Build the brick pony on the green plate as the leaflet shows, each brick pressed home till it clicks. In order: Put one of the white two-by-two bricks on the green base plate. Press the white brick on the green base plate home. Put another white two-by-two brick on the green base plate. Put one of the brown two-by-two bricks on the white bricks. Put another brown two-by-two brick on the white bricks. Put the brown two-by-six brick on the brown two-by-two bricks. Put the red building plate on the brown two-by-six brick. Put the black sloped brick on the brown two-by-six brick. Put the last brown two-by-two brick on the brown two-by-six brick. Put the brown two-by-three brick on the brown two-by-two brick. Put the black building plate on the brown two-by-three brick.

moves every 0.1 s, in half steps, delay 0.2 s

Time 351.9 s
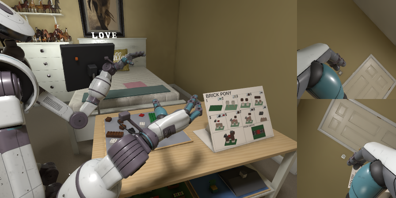C523 R523556372517487598597486481119t521486652i530630654m506630655e405647319 L479540528581489442450540423119t521514652i530370654m506370654e376635470

hold
E510498
E535492
E569485
E600478
E618474
E618474
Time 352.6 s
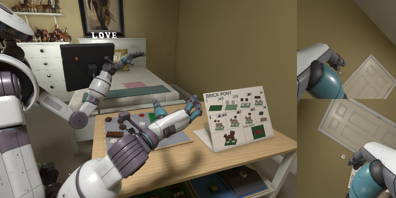C523 R523556372517487598597486481119t521486652i530630654m506630655e405647319 L479540528581489442450540423119t521514652i530370654m506370654e376635470

E599478
E564485
hold
hold
hold
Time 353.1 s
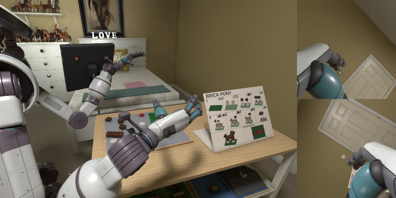C523 R523556372517487598597486481119t521486652i530630654m506630655e405647319 L479540528581489442450540423119t521514652i530370654m506370654e376635470

hold
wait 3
B499498500
B498495500
B496491501
B495487501
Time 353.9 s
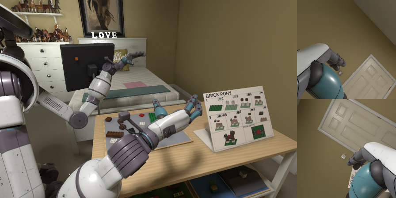C523 R523556372517487598597486481119t521486652i530630654m506630655e405647318 L479540528581489442450540423119t521514652i530370654m506370654e376635470

B493483501
B492480501
B490476501
B489473501
B487470502
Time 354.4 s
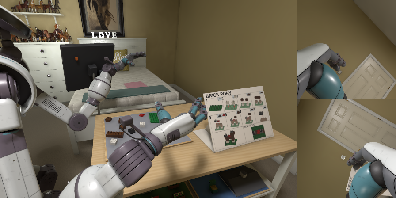C523 R526556365517487598597486482119t521486652i530630654m506630655e407647311 L480540521581489442450540423119t521514652i530370654m506370654e378635463

B487468502
B486466502
B485464502
B484462502
B484460502
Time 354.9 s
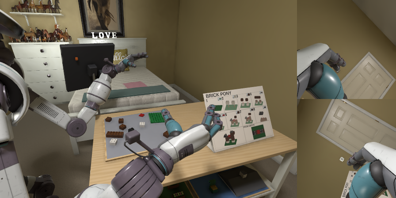C523 R531556350516487598597486482119t521486652i530630654m506630655e413647295 L485540506581489443451540423119t521514652i530370654m506370654e382635447

B483460502
B483460503
B483460502
B484460502
B484461502
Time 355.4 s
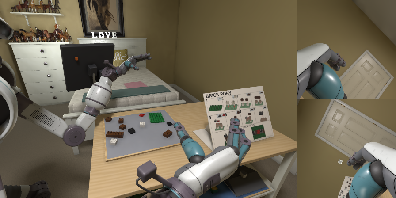C523 R538556330515487598598486483119t521486652i530630654m506630655e420647275 L490540486582489443451540422119t521514652i530370654m506370654e388635426

B485462503
B485463502
B486465502
B486468502
B488471502
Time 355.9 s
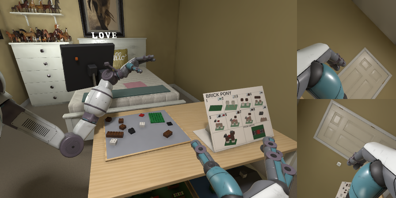C523 R545556311514487598598486484119t521486652i530630654m506630655e428647255 L496540466582489444452540422119t521514652i530370654m506370654e395635406

B489474501
B490477501
B492480501
B493484501
B495487501
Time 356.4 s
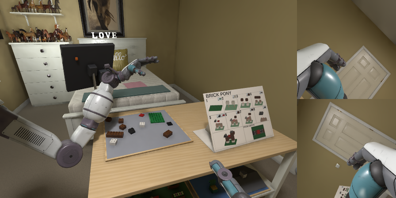C523 R550556297514487598598486484119t521486652i530630654m506630655e433647240 L501540452582489444453540422119t521514652i530370654m506370654e399635391

B496491500
hold
hold
hold
hold
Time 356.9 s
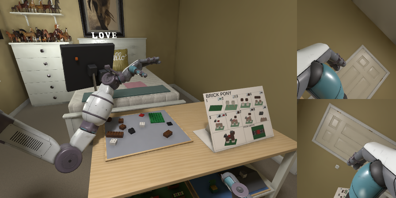C523 R552556291514487598598486484119t521486652i530630654m506630655e435647234 L502540445583489445453540422119t521514652i530370654m506370654e401635385

hold
hold
hold
hold
hold
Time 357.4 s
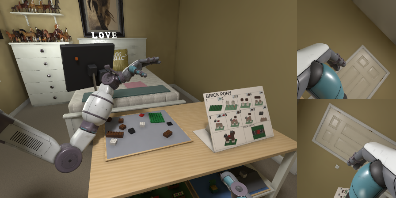C523 R552556291514487598598486484119t521486652i530630654m506630655e435647234 L502540446582489445453540422119t521514652i530370654m506370654e401635385

R500496500 L500496500e492500509
R500484500e497480482 L499482498e476496528
R500468500e495460469 L499466498e465484541
R497454500502500499500e496448468 L497452500502500499500e463470545
R497444500e501444472 L497442500e466460545
R500444500e503446478 L500444500e471458539
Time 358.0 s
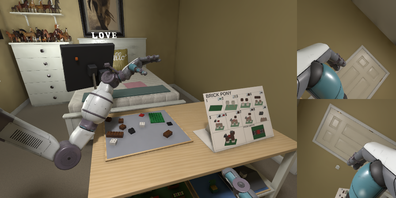C523 R552552291514487598598486484119t521486652i530630654m506630655e435643231 L502536446583489445453540422119t521514652i530370654m506370654e397634390

R500452500e502450486 L500452500e476458528
R502458499e498454491 L500458500e477458520
R500456500e498452491 L499454498e477454520
R499454498e497452492 L499454498e477452520
R499456498e497452492 L500456500e476452518
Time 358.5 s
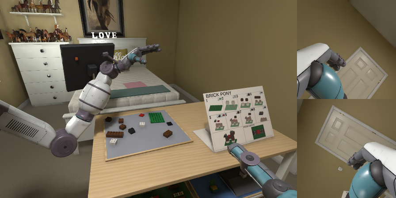C523 R552539291514486598598486484119t521486652i530630654m506630655e435629226 L502522446582489444453541422119t521514652i530370654m506370654e390623399

R500458500e496452491 L500458500e474452519
R500460500e496450491 L500460500e470452520
R500468500e490452493 L501470502e464454519
R501480502e485456494 Le459458515
R502498503498500501500e486472491 L502504503498500501500e465478513
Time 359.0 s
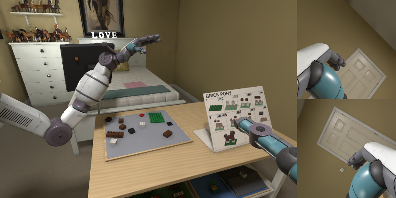C523 R552527291514486598598485484119t521486652i530630654m506630655e435616224 L502510445582489444453541422119t521514652i530370654m506370654e384610404

L502512503e480496510
hold
hold
hold
R504520512495496506500
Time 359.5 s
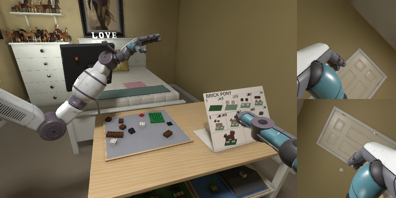C523 R552526291514487598598486484119t521486652i530630654m506630655e432611222 L502510446583489445453540422119t521514652i530370654m506370654e377605407

R509542526490492513500
R515562536486490518500
R519572543483490520500
R521584549480488523500
R521586552478486524500
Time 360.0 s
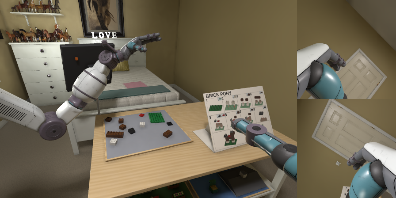C523 R553533296510493599599493490119t521486652i530630654m506630655e433609219 L502509446583489445453540422119t521514652i530370654m506370654e377605407

R522588553478484527500
R524588552478486527500
R523584550478486524500
R520580547480488523500
R517568540482490519500
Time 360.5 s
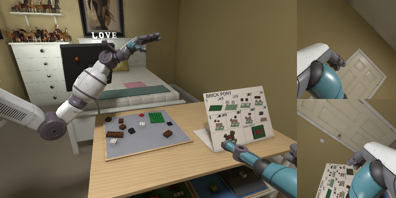C523 R558557310496512599599514502119t521486652i530630654m506630655e441601214 L502509446583489445453540422119t521514652i530370654m506370654e377605407

R514554532484492515500
R508530517
hold
R500500500498500501500
hold
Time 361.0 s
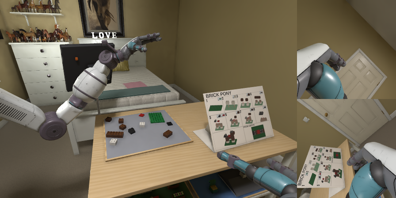C523 R562574319485524596595530508119t521486652i530630654m506630655e450595213 L502509446583489445453540422119t521514652i530370654m506370654e377605407

hold
hold
Li499500500m500508500
Li496500500m500539493
Li493500499m501567467
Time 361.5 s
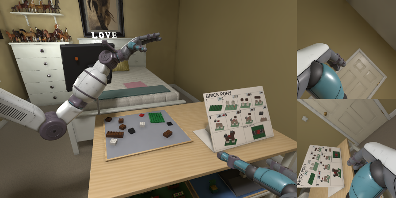C523 R562574319484525596595530508119t521486652i530630654m506630655e450595212 L502509446583489445453540422119t521514652i530370654m506370654e377605407

Li493500499m502562446
Lm501534453
Lm500510473
Lm501503491
Lm501501494
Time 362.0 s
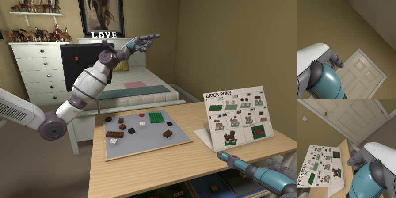C523 R562574319485525596595530508119t521486652i530630654m506630655e450595212 L502509446583489445453540422086t522514652i522371653m508444601e377605407

Lm501500496
hold
hold
L497514500504500502500t500497501i500510502e474500525
L496532501510500507500t500494501i500513502e442500553
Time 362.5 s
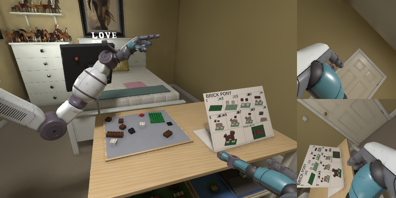C523 R562574319485525596595530508119t521486652i530630654m506630655e450595212 L502509446583489445453540422085t522514652i522371653m509445593e377605407

L489556506520500513500t500491501i500515501e412494583
L485572506525502516500t500490500i500512500e407488582
L483580508530502520500t500490500i500511500
L486576505534502522500t500489500i500510496
L490574503537502523500t500489500i501511491
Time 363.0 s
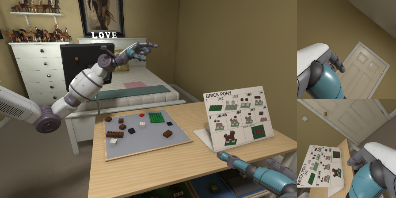C523 R562573319484525596595530508119t521486652i530630654m506630655e450595212 L500522447583505444448547428065t522503653i522389654m509445593e362604421

L488570501537504523500t500490500i502510486
L488568501535502524500t500490494i502509485
L488564504535502524500t501489486i501503492
L490564503535502524500t502490484i501503495
L490562500535502524500t501495489
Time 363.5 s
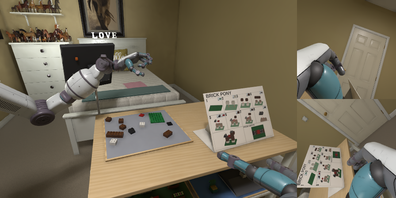C523 R562574319485525596595530508119t521486652i530630654m506630655e450595212 L497543447578539450437555445039t522486650i524407638m509445593e348600432

L492562499535502524500t501495492
L492560499538502524500t500498499i500501499e489490516
L492562499537502523500t500495499i500505498m500500497e494494509
L492564499535502524500t500499498i500500501m499500500
R500498500 L493564500535502524500t500499499i500501500m500501500
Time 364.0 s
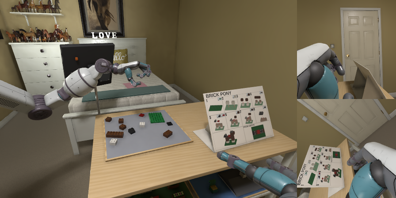C523 R562574319485525596595530508119t521486652i530630654m506630655e450595212 L494560448566567467425556465028t524476635i525409635m509445593e342596439

L492566499535502524500t500500498i499497501m500500501
L490572497535500524500
L490572497535500524500
L492574496531502529500
L494574499527504532500
